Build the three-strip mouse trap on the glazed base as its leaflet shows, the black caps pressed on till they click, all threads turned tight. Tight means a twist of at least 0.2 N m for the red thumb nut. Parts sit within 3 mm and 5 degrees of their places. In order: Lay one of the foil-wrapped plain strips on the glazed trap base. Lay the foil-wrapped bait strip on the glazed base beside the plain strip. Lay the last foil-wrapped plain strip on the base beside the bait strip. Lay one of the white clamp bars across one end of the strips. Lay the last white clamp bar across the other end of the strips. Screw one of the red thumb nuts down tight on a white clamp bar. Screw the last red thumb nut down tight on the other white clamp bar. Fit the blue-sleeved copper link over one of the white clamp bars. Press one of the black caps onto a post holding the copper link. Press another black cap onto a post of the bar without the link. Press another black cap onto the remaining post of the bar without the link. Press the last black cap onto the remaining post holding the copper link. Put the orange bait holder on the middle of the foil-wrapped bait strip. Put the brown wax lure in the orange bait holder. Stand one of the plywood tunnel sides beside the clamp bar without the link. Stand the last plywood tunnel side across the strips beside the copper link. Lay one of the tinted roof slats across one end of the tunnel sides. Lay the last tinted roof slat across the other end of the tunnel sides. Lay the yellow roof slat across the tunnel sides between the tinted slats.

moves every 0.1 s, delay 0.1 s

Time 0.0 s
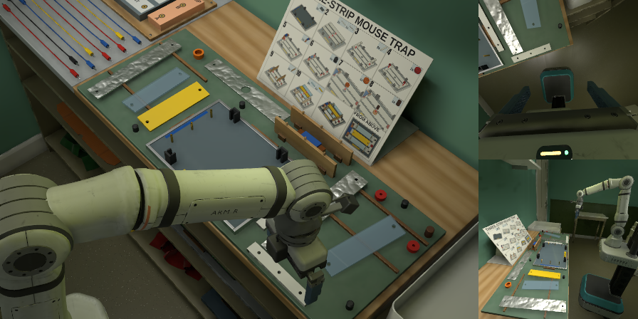C551 R522729373499600500547500412110e440643342

hold
B500500502
B500500509
B500500519
B500500532
R499500501 B500500544
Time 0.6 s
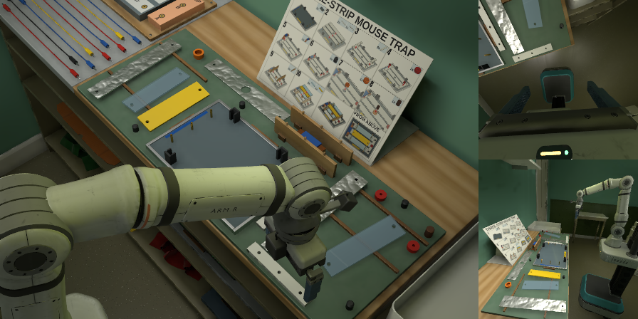C551 R521729375499600500548500412110e439643342

B500501556
B501501568
B501501579
R500500501 B502502589
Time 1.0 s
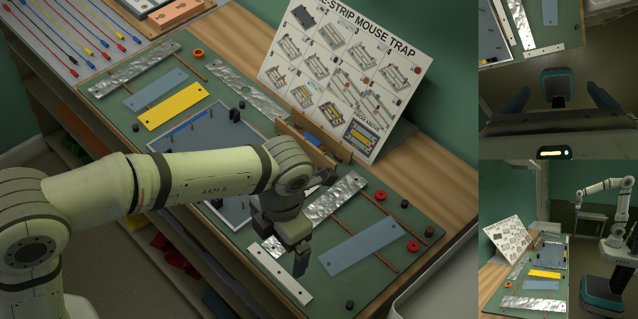C551 R515729386500600500557500418110e438643344

R500500501 B501502600
B501502607
R499499500 B500503614
R499499500500499500500 B501505616
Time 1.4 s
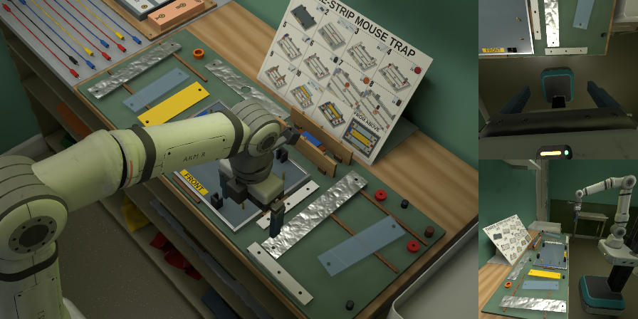C551 R503729405500600500572500431110e436643349

B500506618
B499506622
B500509619
R499501502 B501512613
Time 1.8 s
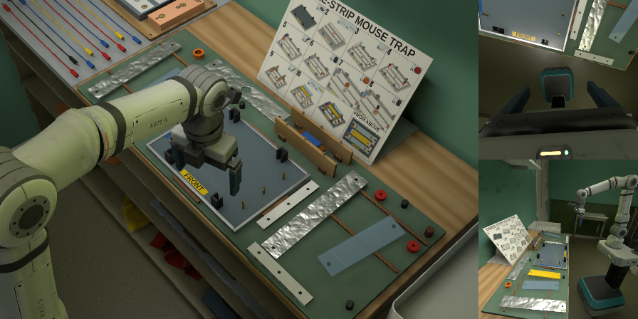C551 R482728425500600500588500452110e431643353

B500510612
B502512612
B503515601
R498502504 B501512593
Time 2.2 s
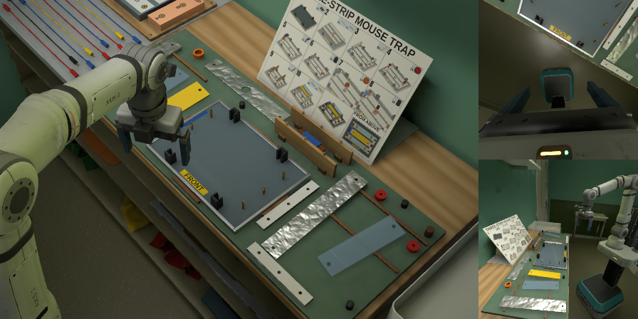C551 R456729439500600499597500475110e425643357

B502513591
B507518574
B506514553
R506500498 B504512545
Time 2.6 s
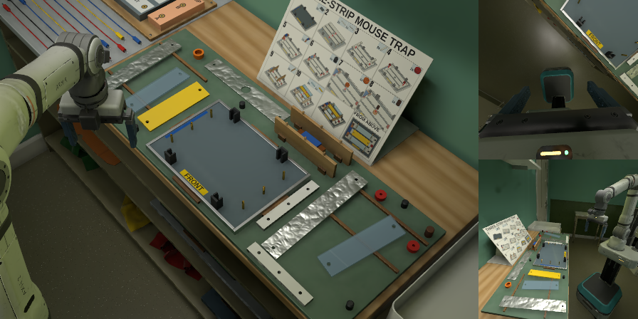C551 R430729447501600499600499497110e418643359

R505497496501501501500 B503515535
B501515528
B500515523
R503499498 B501516514
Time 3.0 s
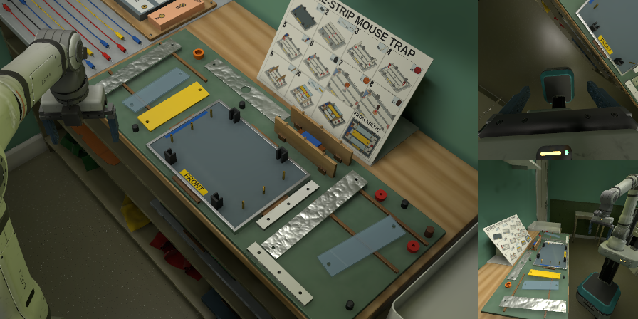C551 R423729448500600499600500504110e416643360

R500501501 B505516511
B515516511
B528516509
B537514504
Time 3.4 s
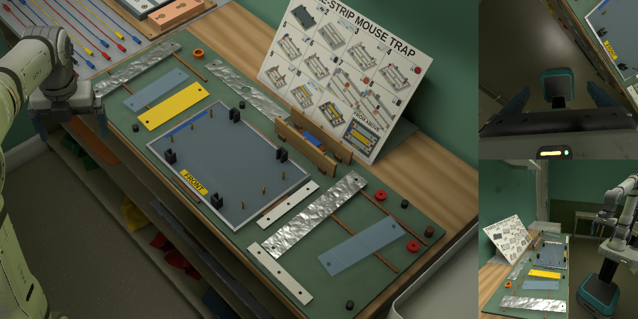C551 R416728452499600500600501510110e414643363

B541513503
B542513505
B539513505
B532513502
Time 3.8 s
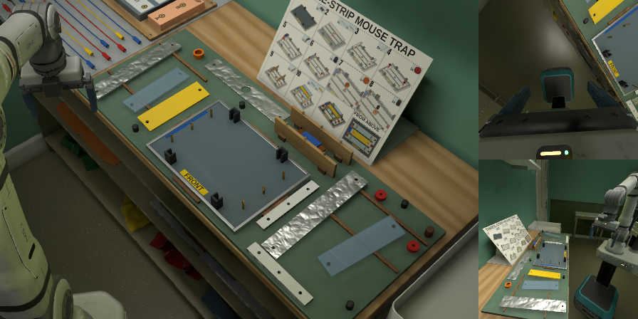C551 R408729469500600500599500515110e411643379

B522513497
hold
B503514482
B503513477
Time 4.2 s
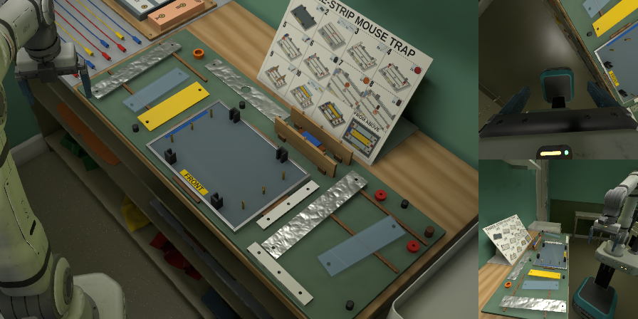C551 R405729477500600499599500516110e409643389

B505513467
R500501502 B507513453
R501500500 B509512439
B512511424
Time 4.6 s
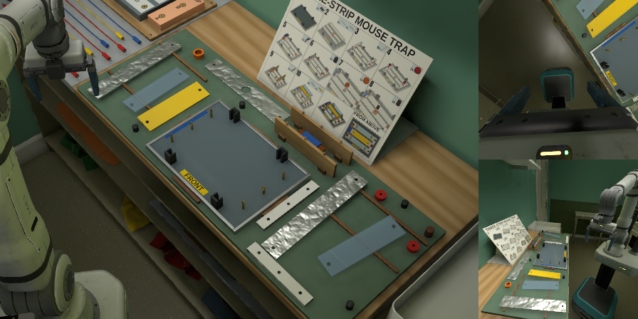C551 R409729480500600500599500512110e409643392

R502501501 B514510409
B516510395
R500499499500501500500 B518508383
R501500501 B520506371
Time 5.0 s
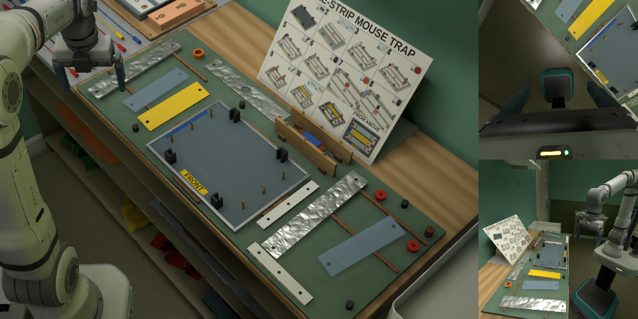C551 R424728485500600500600500499110e412643397

R502501501 B520506363
B522503359
R501500500 B524499359
B522500357
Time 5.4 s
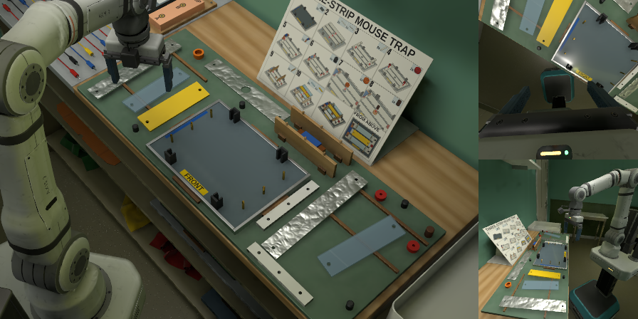C551 R452729488500600500597500476110e419643405

B522499358
B526492374
B526492382
B522496393
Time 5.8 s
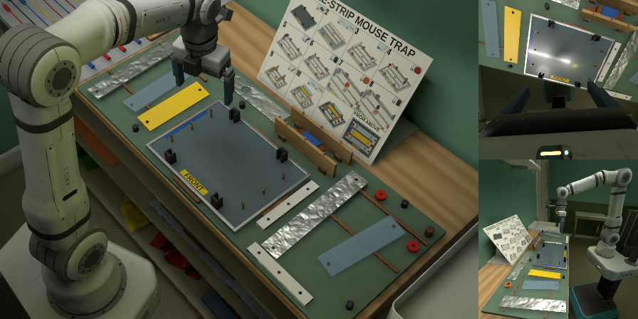C551 R486729480499600500586501449110e430643409

B522491404
R504501501 B521488424
B513493438
B511490447
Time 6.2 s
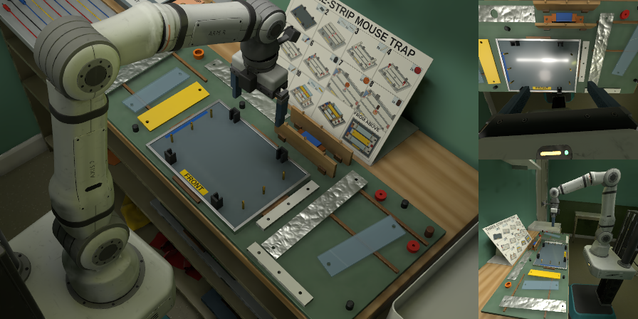C551 R511730468498600500571501429110e440643413

B510486467
R505503500 B506487472
R495498501500499499500 B503486478
B502485489
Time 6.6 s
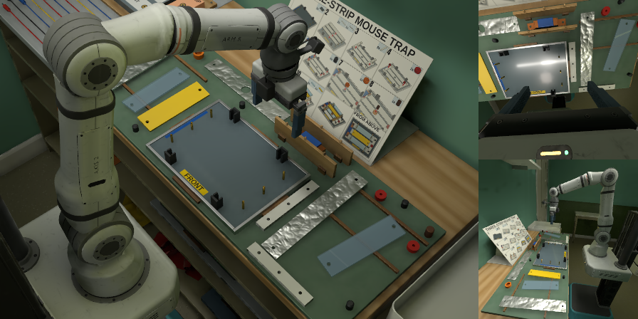C551 R518729462499600500564500423110e445643415

R502501500
hold
hold
hold
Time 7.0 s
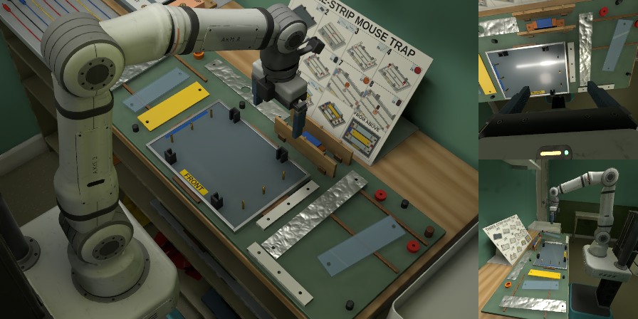C551 R519729462500600500564500423110e445643415

hold
hold
hold
hold
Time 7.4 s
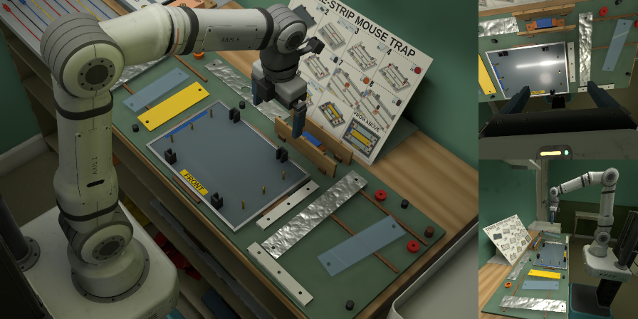C551 R519729462500600500564500423110e445643414

hold
R502508496500500500460 B500500500
R505518490500500500460
R508530483501499499460
R511537480501499499468
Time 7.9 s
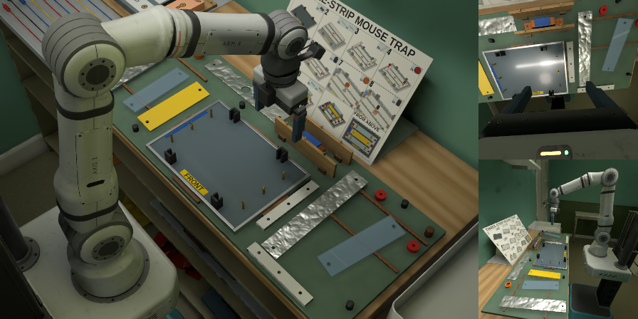C551 R520732460500600500564500423099e446643415

R512542477
R513544476500499499500
R512545476
R512544476501499498500
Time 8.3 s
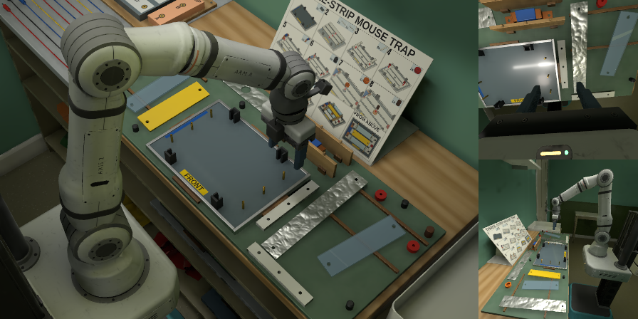C551 R525749451501600501565501424067e452644416

R513544476
R512543476501499499500
R511541478500499499500
R510537480500499499500
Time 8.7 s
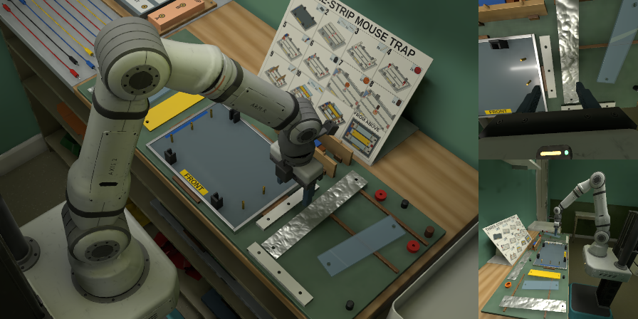C551 R530768441502600503566501425067e463647417

R508528485
R505519489500500499500
R502509495
hold
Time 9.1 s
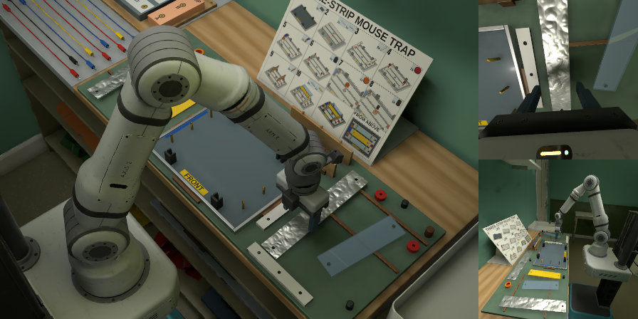C551 R533780434503600503566500425067e473651417

hold
R500509500
R500517500
R500519500501500500500
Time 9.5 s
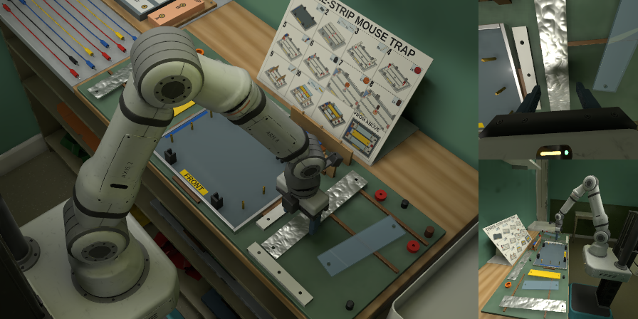C551 R533782434503600503566500425067e474652418

R500514500
R499508499
R500503500
hold
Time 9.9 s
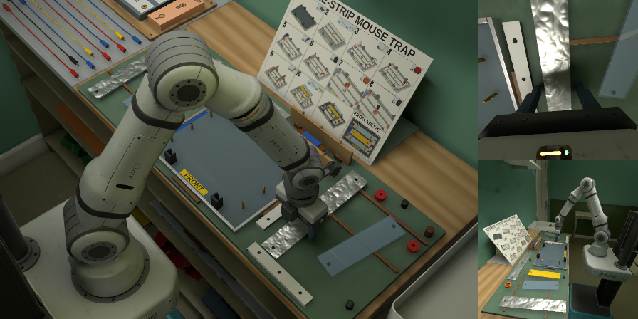C551 R533788434503600504566501425067e479654418

R499500500500500500470
hold
hold
hold
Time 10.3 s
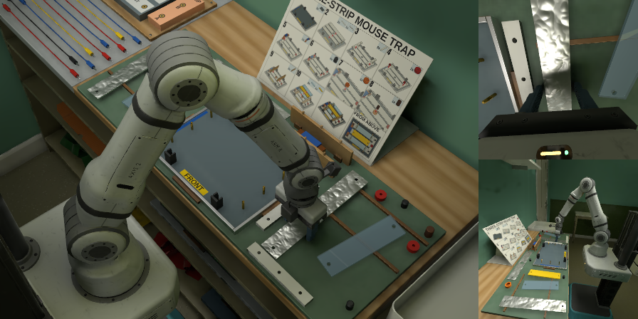C551 R533789434503600504566501425056e479654419

hold
hold
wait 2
R500488500
R500476501500499500500
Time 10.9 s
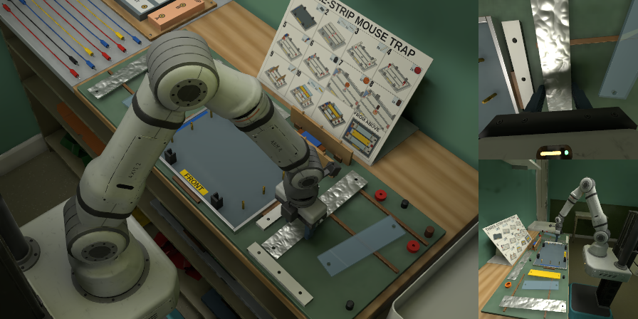C551 R533789434503600504566501425049e479654419

R498461505500495499500
R495453510499490500500
R492455519499483500500
R489464526499476500500
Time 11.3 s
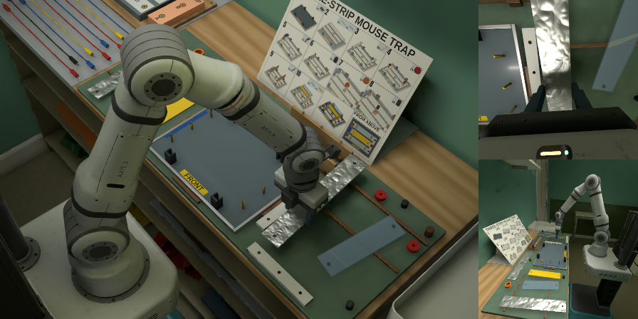C551 R532774436504600503572500430049e468649417

R487478530499473500500
R486488531499472500500
R486497531499471500500
R486503531499471500500
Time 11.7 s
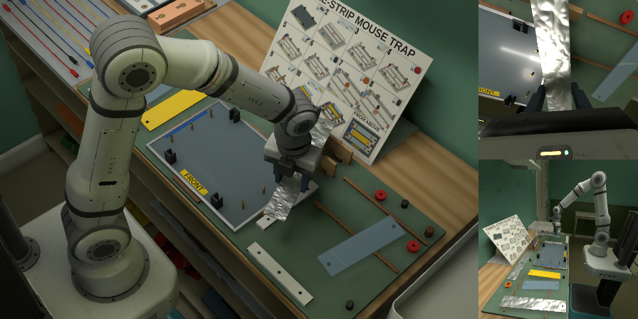C551 R527764447503600503592499461049e460646418

R486507530499471500500
R486509530499472500500
R486510530499472500500
R486510531499472500500
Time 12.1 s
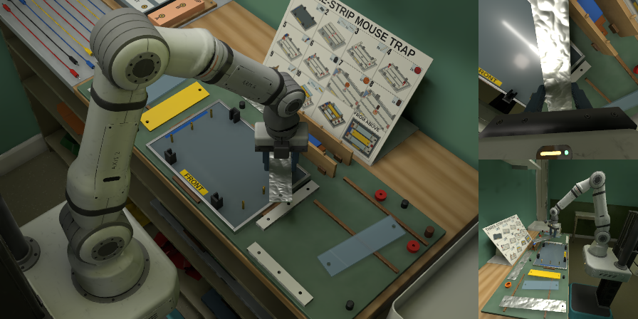C551 R522766460502600501600498502049e460647423

R486510531500471501500
R486510530500472501500
R487512529500473501500
R487513526500475500500
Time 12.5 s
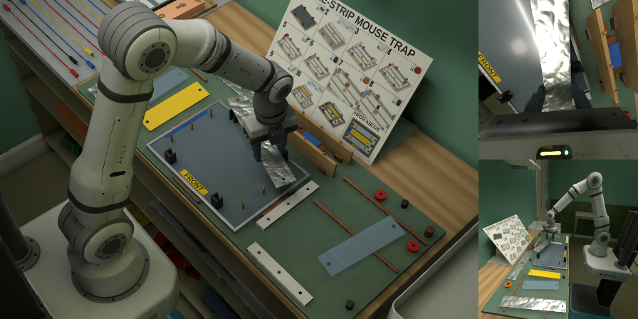C551 R516770473500600500590499543049e462649430

R491514519500482500500
R495514511500490500500
R498510504
hold
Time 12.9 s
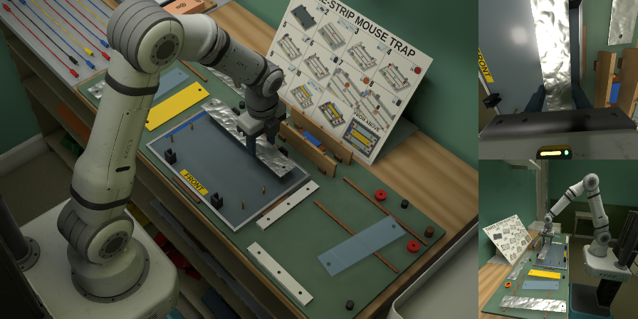C551 R512776481500600500576500565049e464652437

hold
hold
R500500500500500501500
R501501500
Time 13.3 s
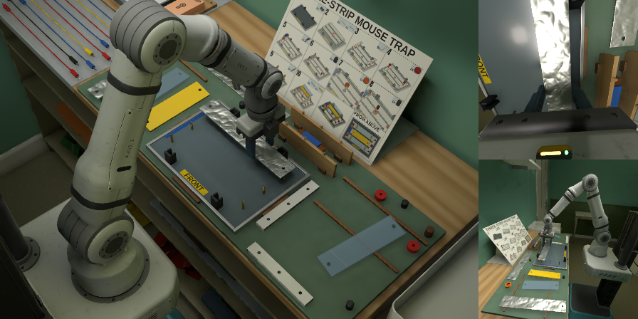C551 R512777482500600500575500566049e465653438

R502503499501500502500
R501505499
R500505500500500501500
R499505500
